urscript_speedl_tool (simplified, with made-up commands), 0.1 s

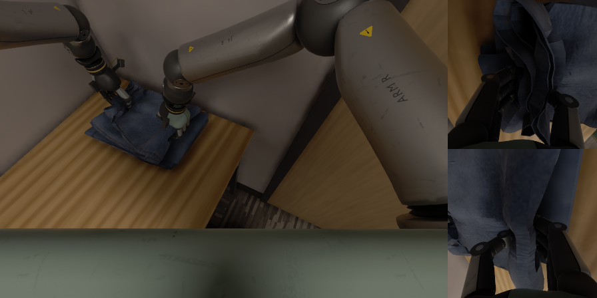R -181 570 412, -30 94 16, 84 34 -43, 10, tips 0 -16 142, 23 7 146, 0 11 147, -23 9 145. L -380 567 524, 10 99 -4, 88 -11 -46, 14, tips 0 25 143, 23 -3 145, 0 -6 146, -23 -3 146. Base. Head 0 60. Camera 1430, 0 87 50, 100 0 0

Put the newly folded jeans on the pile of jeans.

right: speedl(in_tool([0.001, -0.019, -0.034, 0.00, 0.00, 0.00]), a=5)
right: rq_move(255)
right: set_thumb([0.000, -0.045, 0.029])
right: set_index([0.000, 0.048, 0.022])
right: set_middle([0.000, 0.048, 0.019])
right: set_ring([0.000, 0.038, 0.020])
left: speedl(in_tool([0.001, 0.002, -0.040, 0.00, 0.00, 0.00]), a=5)
left: rq_move(254)
left: set_thumb([0.000, 0.038, 0.029])
left: set_index([0.000, -0.053, 0.024])
left: set_middle([0.000, -0.057, 0.025])
left: set_ring([0.000, -0.049, 0.033])
set_base([0.000, 0.000, 0.00])
set_head([0.00, 0.00])
